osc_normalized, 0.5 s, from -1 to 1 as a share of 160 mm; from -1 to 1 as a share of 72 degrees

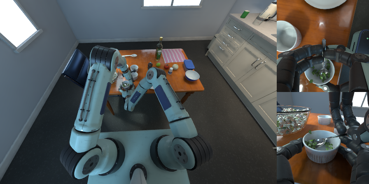R 677 91 782, 97 14 -21, 14 -99 0, 85, tips 0 -57 176, 15 52 178, -15 49 178. L 684 33 820, 8 -26 -96, -97 -24 -2, 0, tips 0 13 159, 15 -8 160, -15 -9 160. Camera 42 -3 1575, 56 -3 -82, -5 -100 0

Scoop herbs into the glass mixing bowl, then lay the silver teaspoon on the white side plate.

[0.000, 0.000, 0.000, 0.000, 0.000, 0.000, 0.08, 0.000, 0.000, 0.000, 0.000, 0.000, 0.000, 0.000, 0.000, 0.000, 0.102, -0.084, -0.038, 0.292, 0.072, 0.054, 1.00, 0.000, 0.000, 0.000, 0.000, 0.000, 0.000, 0.000, 0.000, 0.000]
